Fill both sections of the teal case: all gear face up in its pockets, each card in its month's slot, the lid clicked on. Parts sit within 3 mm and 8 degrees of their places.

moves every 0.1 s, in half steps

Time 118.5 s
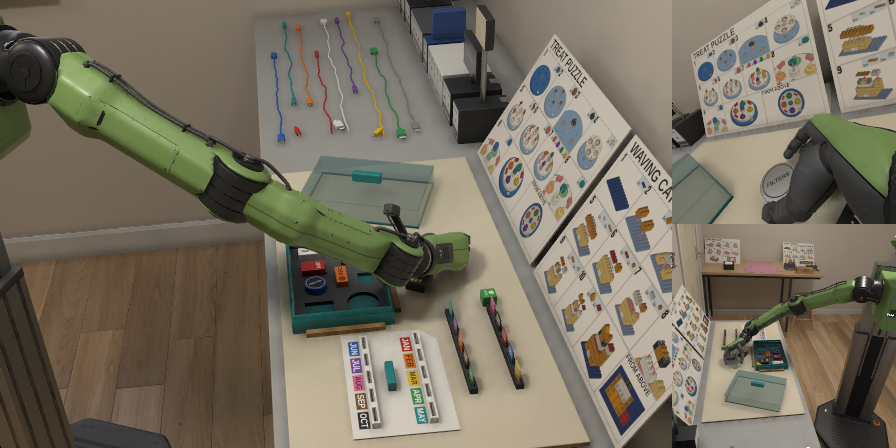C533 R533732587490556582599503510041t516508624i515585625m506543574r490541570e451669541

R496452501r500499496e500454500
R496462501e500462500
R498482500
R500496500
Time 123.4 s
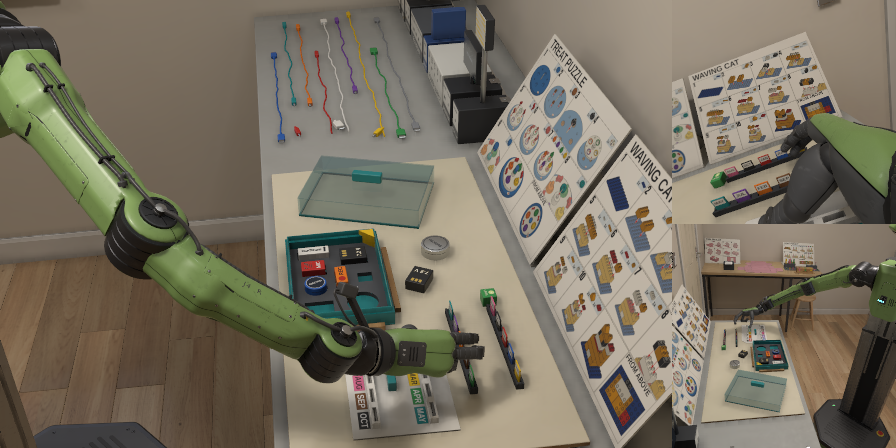C533 R529721510532559574594490467079t515500624i523592625m506594625r490540566e429660495

R552498601477504478500t500504500i500499500m500498500
R550494602475506481500t500509500i500495500m500495500r500500498
R547492605474510485500t500502500i500499500m500499500r501500500
R541494608473512487500t500506500i500496500m500496500r500500499
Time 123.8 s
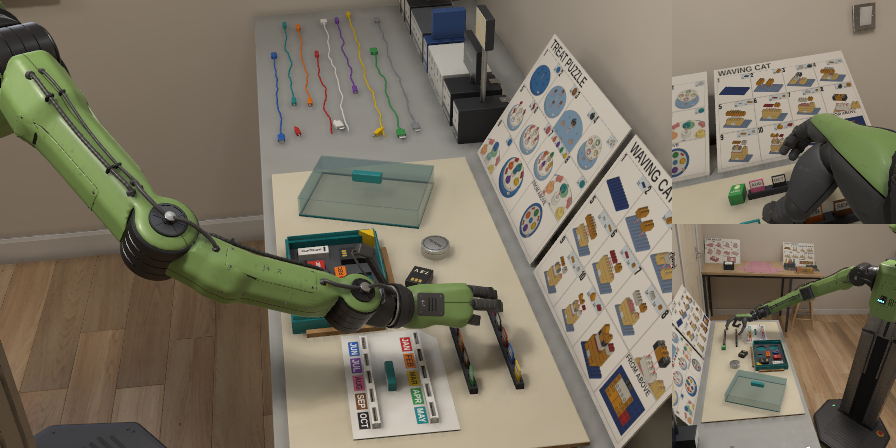C533 R540720531544566561590471467063t515509625i524587625m506588625r490540565e431667503

R534500609470512494500t500499500i500499500m500498500r500500501
R525506609467512501500
R516508605467512509500
R509506598466510515500
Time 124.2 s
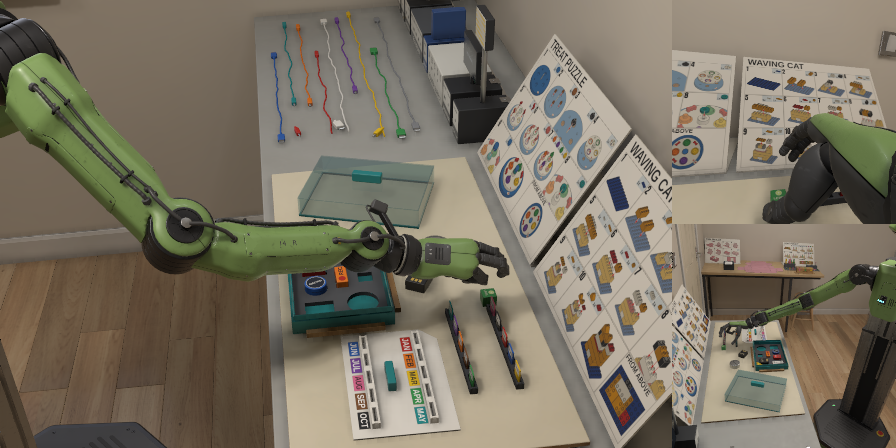C533 R546721553548577541587463466062t515509625i524586625m506586625r490540566e434676518

R499506590467506519500
R492504586470502523500
R486506577473500526500
R481506572473496528500
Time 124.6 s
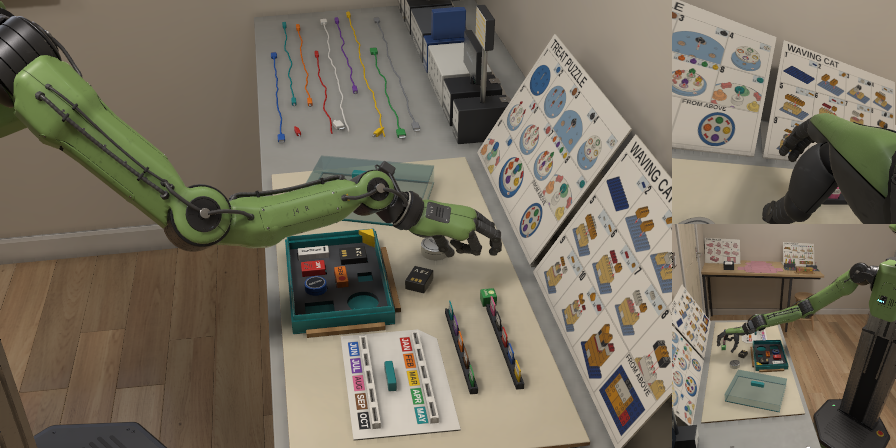C533 R545723570536591521591471471062t515508625i524586625m506586625r490540566e438679535

R475510567475492528500
R470510562477488527500
R465512559478486529500
R466514552480484529500
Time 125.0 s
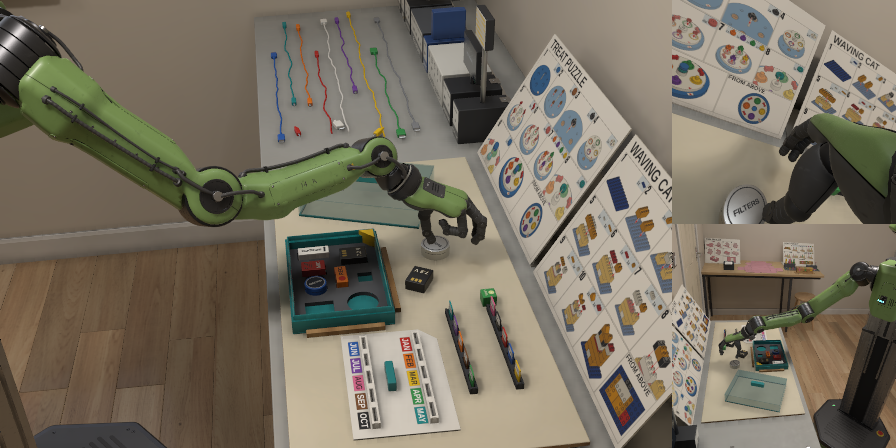C533 R538725583515599507598487482062t515508625i524586625m506586625r490540566e441678549

R470514543484486522500
R476514532489488517500
R483508518494494509500
R493504508497498505500
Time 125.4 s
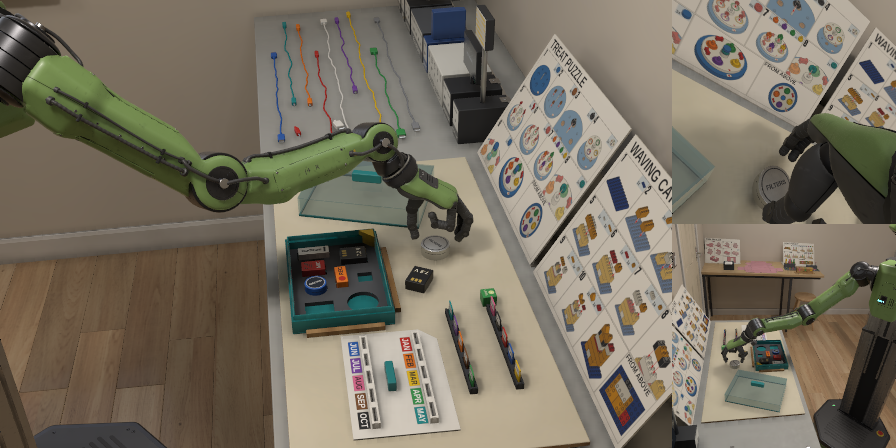C533 R532728589502600499600498491062t515508625i524586625m506586625r490540566e441677557

R498500502
hold
R500500500500500500500
R500500500
R500500500
R499508496
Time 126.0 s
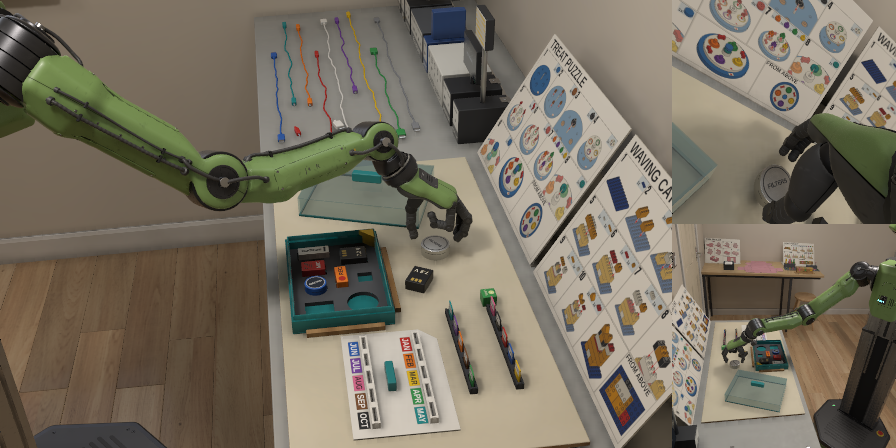C533 R532728590501600498600499492062t515508625i524586625m506586625r490540566e442677557

R498518492
R498520492
R499516496
R500512500
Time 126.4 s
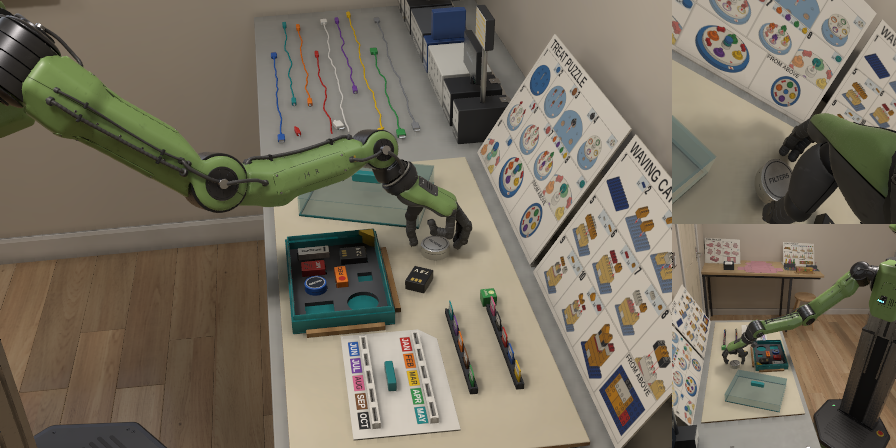C533 R532731588501600498600499492062t515508625i524586625m506586625r490540566e441677557

R500510500
hold
R500502502
hold
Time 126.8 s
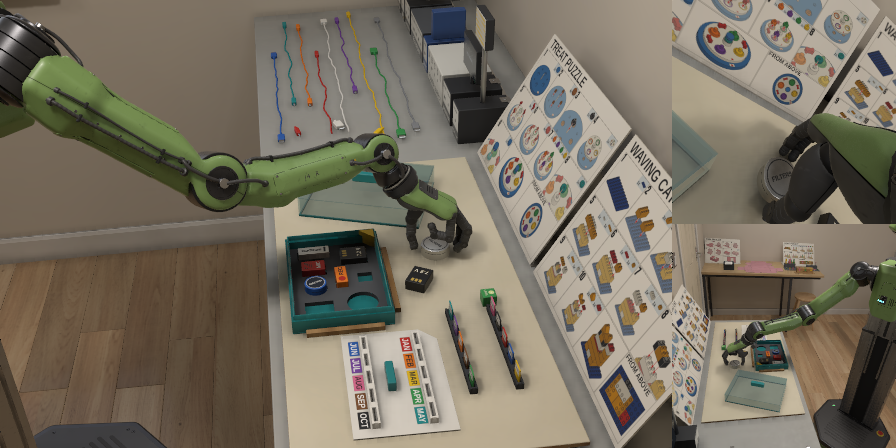C533 R532733588501600499600499492062t515508625i524586625m506586625r490540566e441677557

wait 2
Rt500504500i500495500m500495500
hold
Rt500504500i500495500m500495500
Rt500504500i500495500m500495500
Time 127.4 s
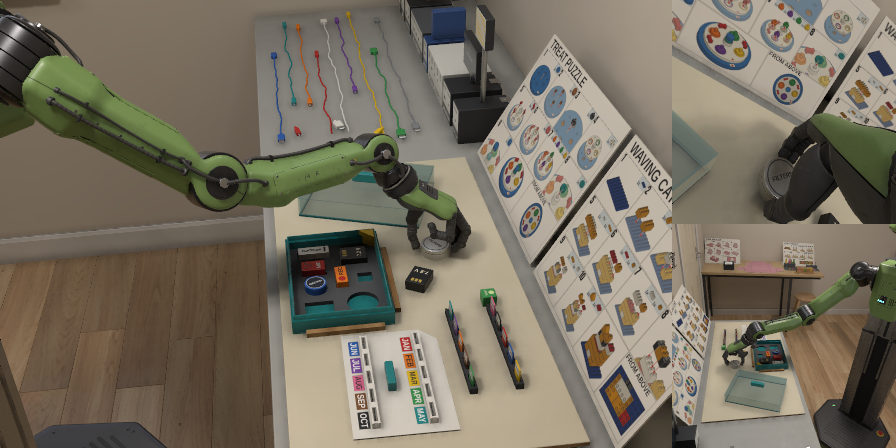C533 R532733588501600499600499492054t515512625i523581625m506581625r490540566e441677557

Rt500504500i500495500m500495500
Rt500504500i500495500m500495500
Rt500499500i500499500m500495500
Rt500505499i500498499m500498499r500500499
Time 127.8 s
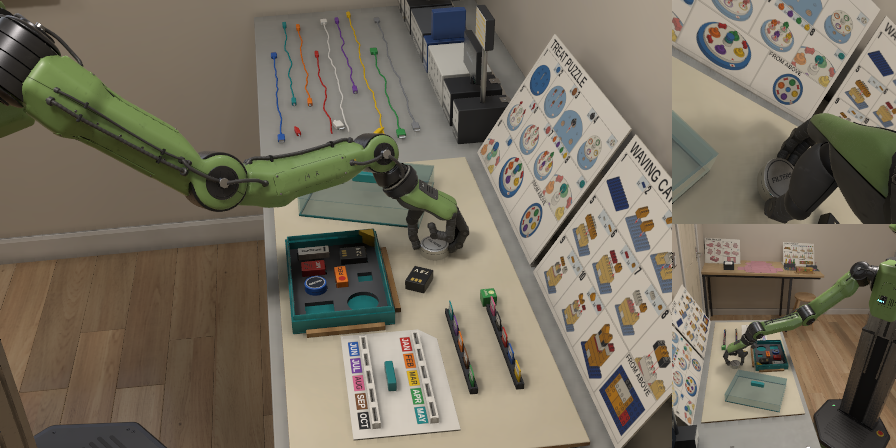C533 R532733588501600499600499492048t515513625i524576625m506576626r490540566e441677557

Rt501511499i500496500m500497499r500500497
Rt501516498i499494499m500495498
Ri499493499r500500497
Rt501515498i499491499m500492498r500500497
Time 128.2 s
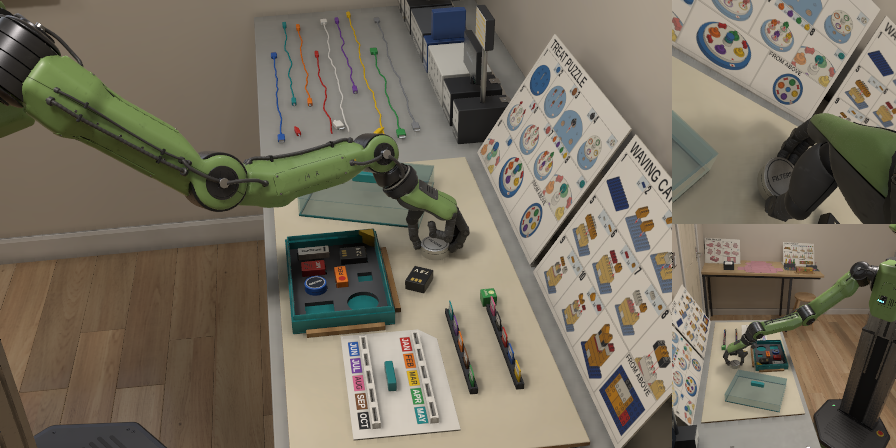C533 R532733588501600499600499492046t515515624i523576625m506576625r490541562e441677557

hold
Rr500500497
hold
R498490498500504500500r500501497
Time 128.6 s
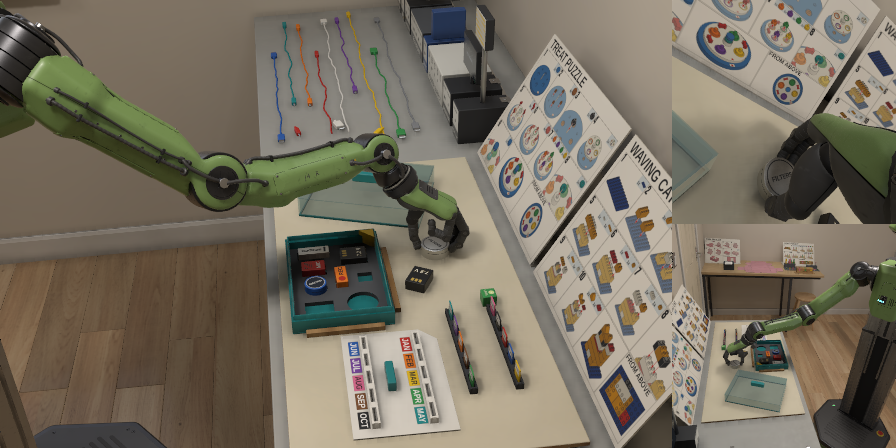C533 R532733588501600499600499492046t515515624i524576626m506576625r490541559e441677557

R494476493503510497500
R486464481505518497500
R474462465507526496500r500501498
R465464452505532497500
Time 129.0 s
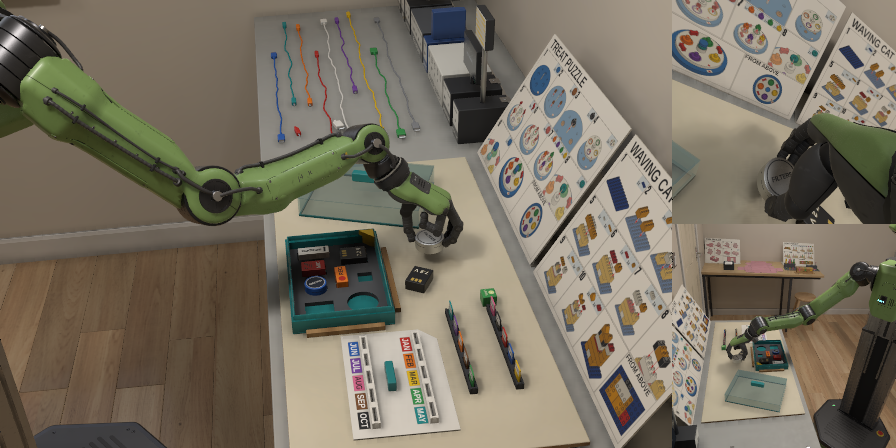C533 R528726583503600503597497477046t515515624i524576626m506576625r490542556e439680551

R457468444503532497500
R452472439502534498500
R447476436500534498500
R443482433496534499500
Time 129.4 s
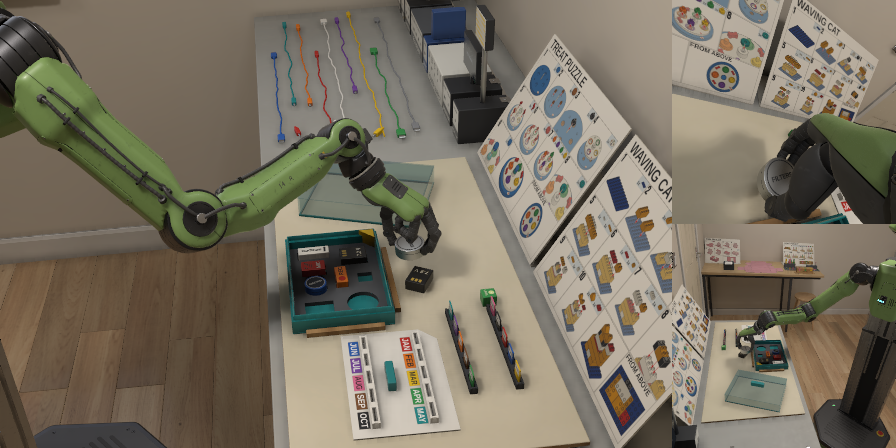C533 R518720571506600502589495454046t515515624i524576626m506576625r490542556e435683537

R438488429493532497500
R434498430493532497500
R432512433492530500500
R438522442493526504500
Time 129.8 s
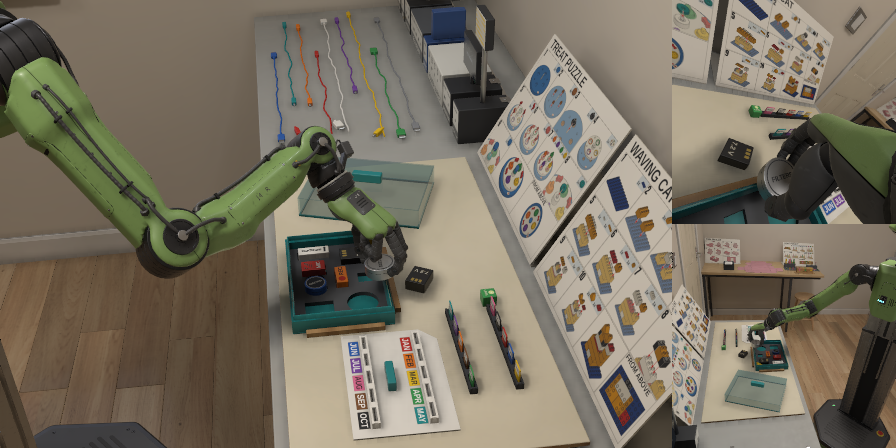C533 R504721556508600496576492436046t515515624i524576626m506576625r490542556e429683523

R452528457493518506500
R470524474495512505500
R485514487
R493506495
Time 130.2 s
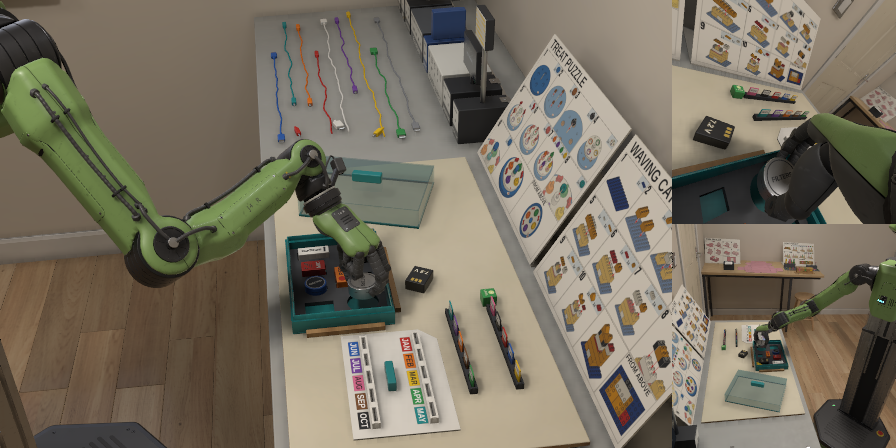C533 R498725551505600493571492431046t515515624i524576626m506576625r490542556e426683519

hold
hold
hold
R500512500502500500500
R500524498505500497500
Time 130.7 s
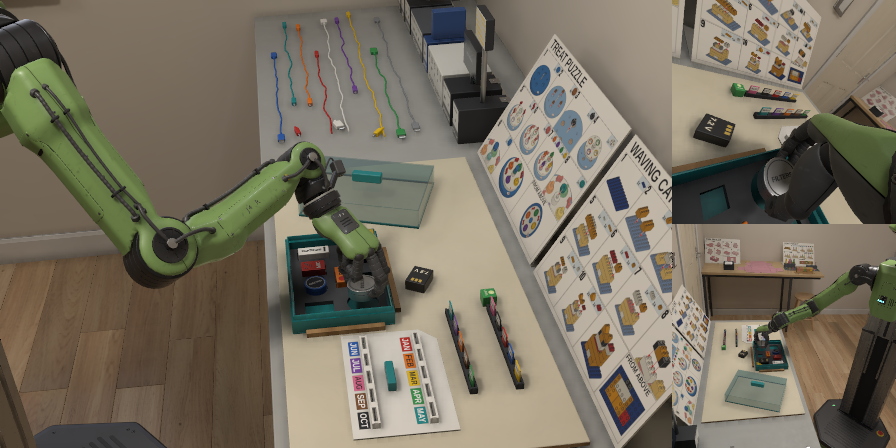C533 R498726551505600493572492431046t515515624i524576626m506576625r490542556e425684518

R498528498505500497500
R498522498
R500516500502500500500
R500510500
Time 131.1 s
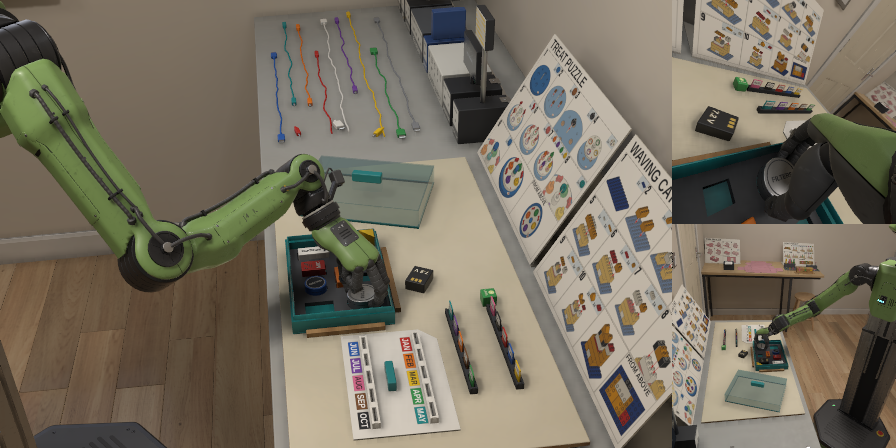C533 R498731551506600496571493430046t515515624i524576626m506576625r490542556e423685518

R500506500
R500502500500500500500
hold
hold
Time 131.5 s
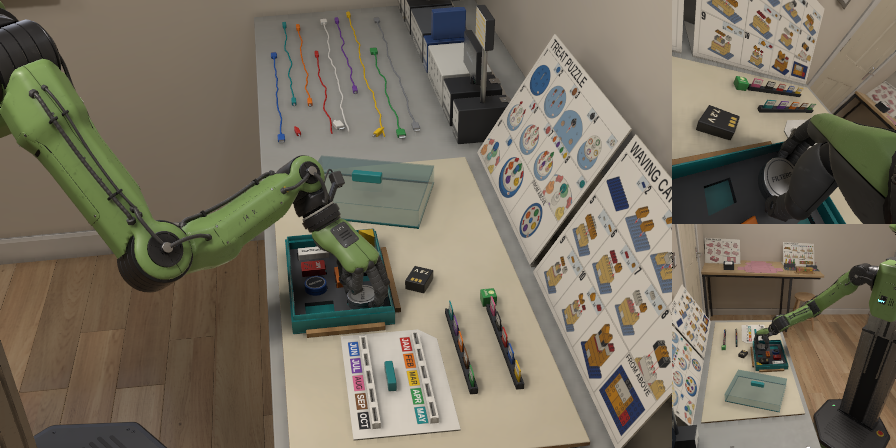C533 R498731551506600497572493430045t515515624i524576626m506576625r490542556e423685518

Rt500508499i500496499m500497499
Rt501500500i500499500m500499500
Rt501498500i500501500m500501500
Rt500497500i500503500m500502500
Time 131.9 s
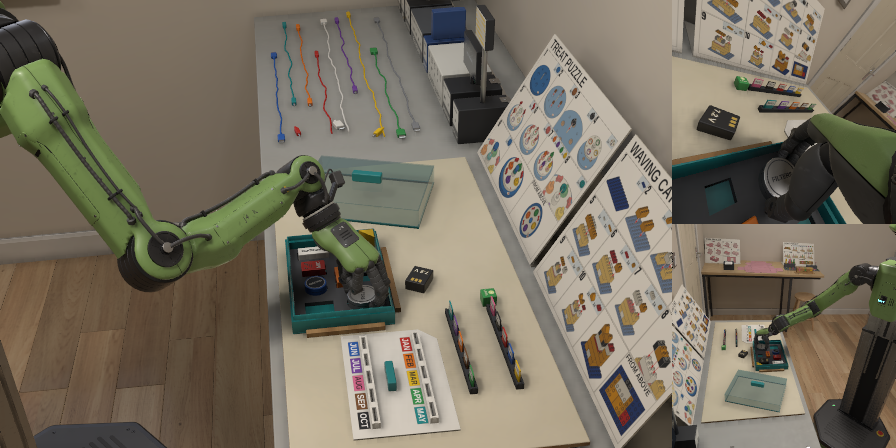C533 R498731551506600497572493430048t515514624i524577626m506577625r490542556e423685518

Rt500496500i500504500m500504500
Rt500495500i500506500m500505500r500499502
Rt500494500i500504500r500499505
Rr500498507
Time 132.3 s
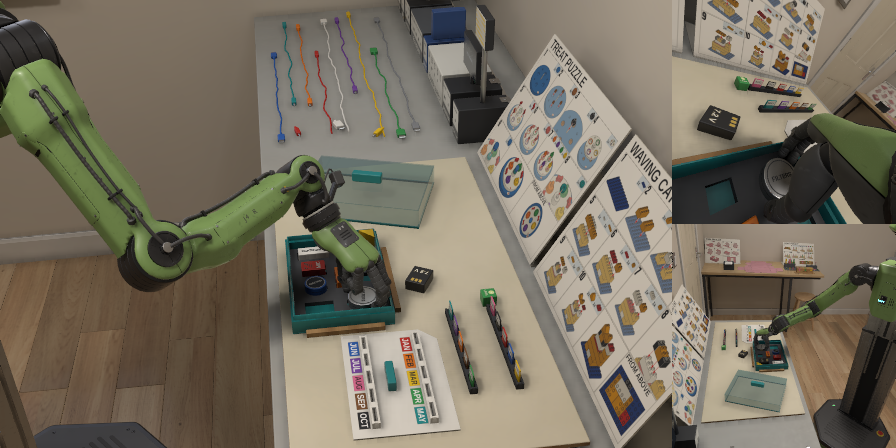C533 R498731551506600497572493430056t515510624i524582626m507582625r490541559e423685518

Rt501496500m500502500
Rr500499505
Rr500500503
hold
Rm499502500
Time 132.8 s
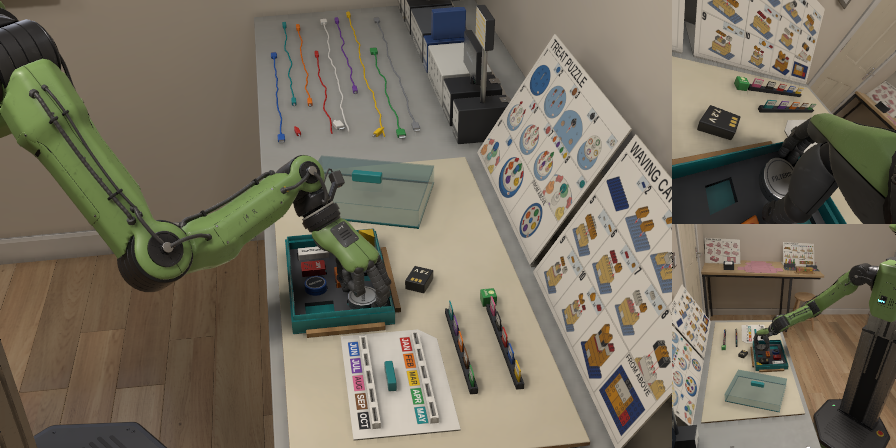C533 R498731551506600497572493431059t515508624i524583626m506582625r490540565e423685518

Rm499503500
Rt500499500
R500494498i500501499
R500484500
R500470502496500499500t500502501
R500454502496500499500t500503500
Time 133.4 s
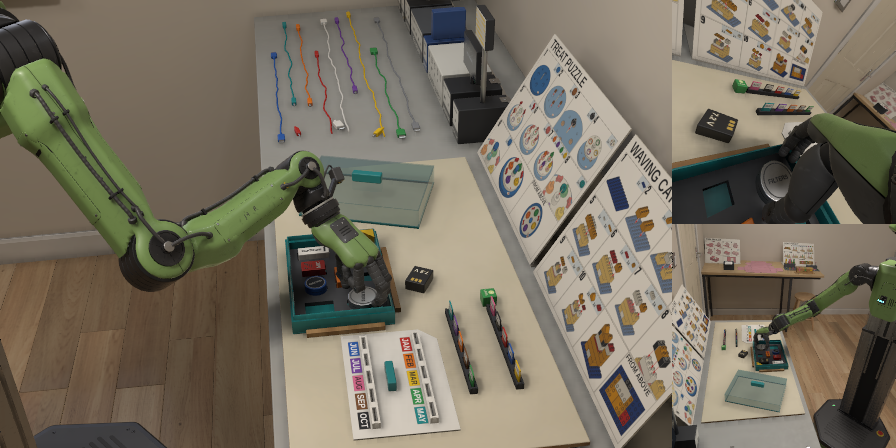C533 R498728551506600495572492431061t515508624i524583625m506584625r490540565e424684518

R498448502494502499500i500499501m501499500
R498452502494502499500
R500464500
R500480500m500499500
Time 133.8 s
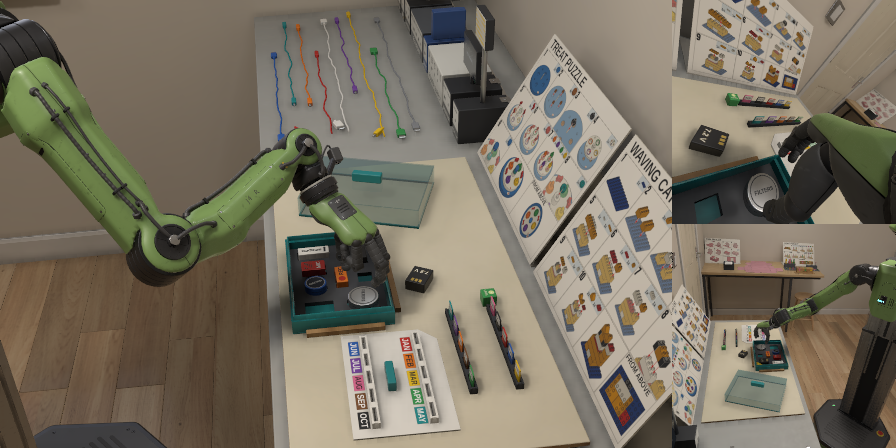C533 R498719551507599491571489430057t515511624i524583626m507584625r490540565e427682518

R500492500
R500498500500500500500
hold
hold
B500500502
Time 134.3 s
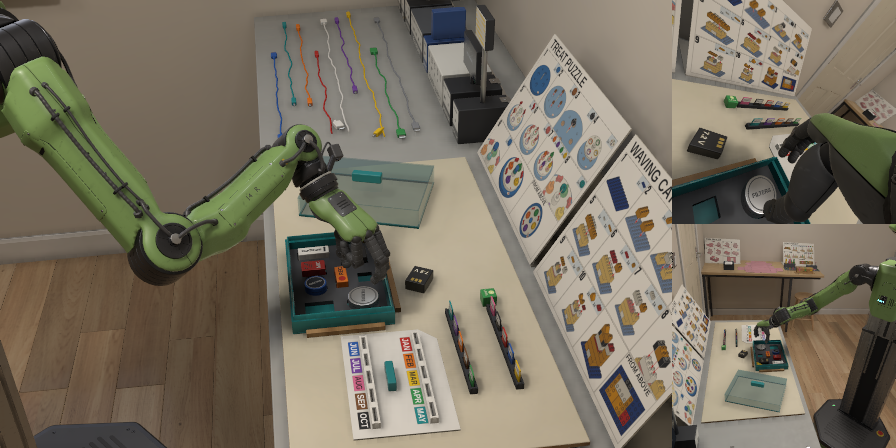C533 R498718551507599491571489430057t515511624i524582626m507583625r490540565e427682518

B500500507
B500500516
B500500525
R501500504 B500500534
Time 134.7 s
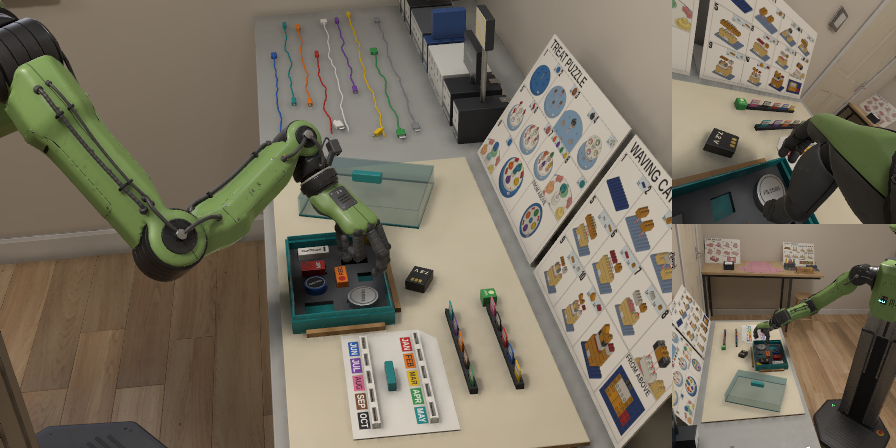C533 R499718557508599491573489433057t515511624i524582626m507583625r490540565e429682521

B500500541
B500500549
B500500555
R498498502 B500500562
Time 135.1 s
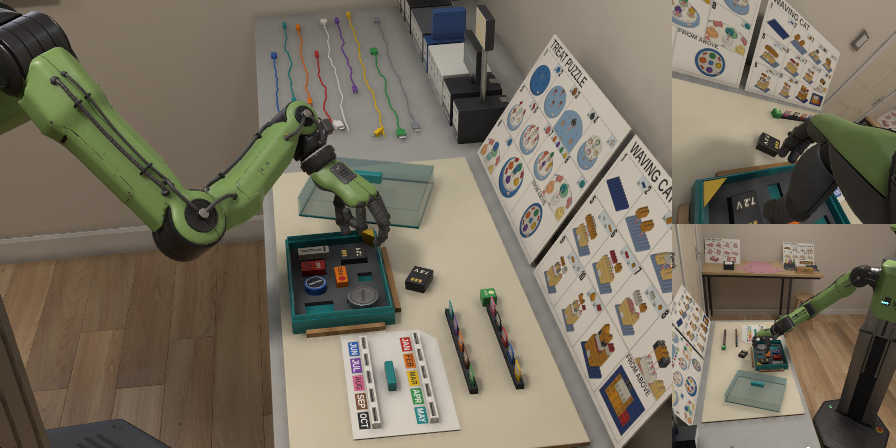C533 R499718580508599493582489444057t515511624i524582626m507583625r490540565e435682535

B500500568
R498500502500498500500 B500500573
B500500577
B500500580
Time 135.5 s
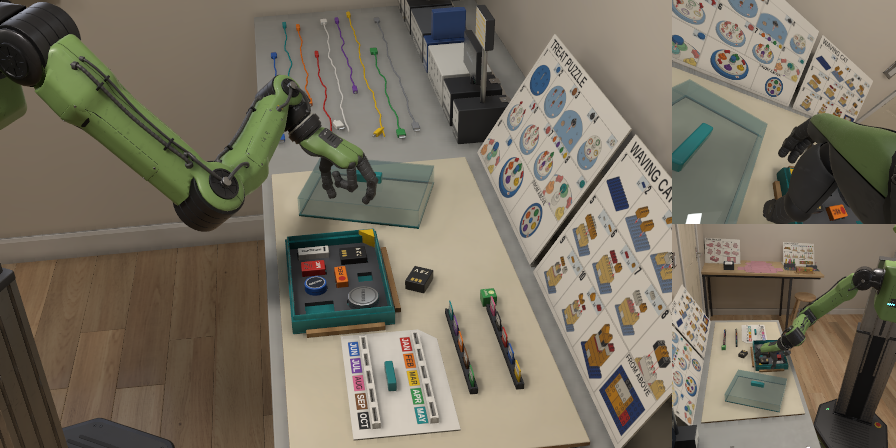C533 R494718610510599494591489460057t515511624i524582626m507583625r490540565e439682556

R500498500 B500500584
B501500586
B501500587
B500500586
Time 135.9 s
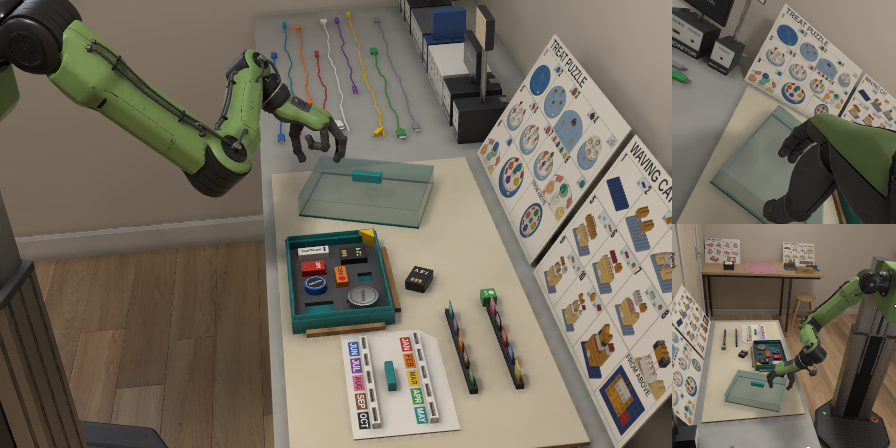C533 R479718647511599497598489483057t515511624i524582626m507583625r490540565e439682582

B500500585
B500500584
B500500581
B500500578
